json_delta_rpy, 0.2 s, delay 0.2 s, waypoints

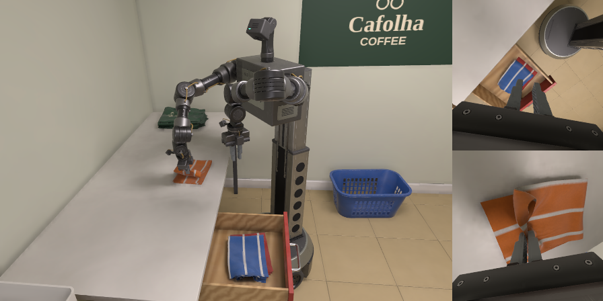R 485 -99 848, -22 -30 -93, -53 -76 37, 5. L 368 259 1072, 0 -1 -100, -100 1 0, 20. Base. Camera 904 1323 1723, -37 -81 -46, -90 44 -4

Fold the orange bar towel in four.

{"right": {"position": {"x": 1.3, "y": 0.3, "z": -4.4}, "rotation": {"roll": -0.1, "pitch": -0.1, "yaw": 0.0}, "grip": 0.06}, "left": {"position": {"x": -0.2, "y": 0.0, "z": -0.3}}}
